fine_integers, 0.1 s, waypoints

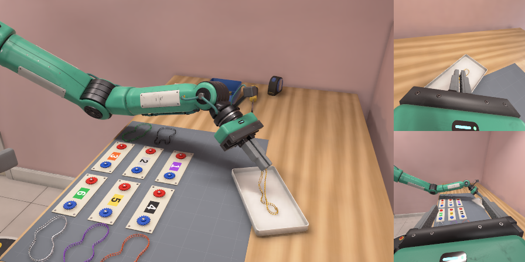R 645 -190 318, 4 99 -12, 98 -2 21, 110. L 904 276 85, 76 -35 -54, -40 -92 2, 4. Camera 1017 -406 546, -33 81 -49, 92 38 1
64477,-18971,31776,-12172,-14412,-13274,11000,90449,27640,8521,25346,-5136,13703,414

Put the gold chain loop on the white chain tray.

64478,-19004,31772,-12170,-14419,-13279,11000,89791,28802,7137,25284,-5312,13629,0
